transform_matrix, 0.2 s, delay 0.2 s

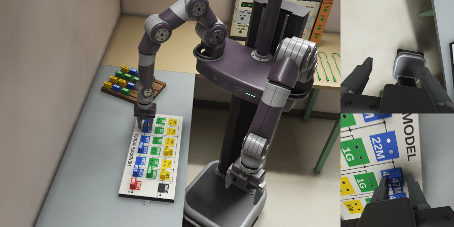R 301 -336 46, -1 0 -100, 51 -86 -1, 38. L 503 241 252, 0 0 -100, 0 -100 0, 94. Base. Camera 1270 464 1270, -61 -42 -67, -60 80 4
right matrix: 0.858 0.514 -0.010 0.301 0.514 -0.858 0.002 -0.336 -0.007 -0.007 -1.000 0.046; gripper: 0.038
left matrix: 1.000 0.000 -0.002 0.503 0.000 -1.000 0.000 0.241 -0.002 0.000 -1.000 0.252; gripper: 0.094
base: 0.000 0.000 0.000

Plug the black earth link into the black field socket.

right matrix: 0.917 0.399 -0.005 0.290 0.399 -0.917 0.005 -0.343 -0.003 -0.007 -1.000 0.078
left matrix: 1.000 0.000 -0.001 0.503 0.000 -1.000 -0.001 0.242 -0.001 0.001 -1.000 0.252
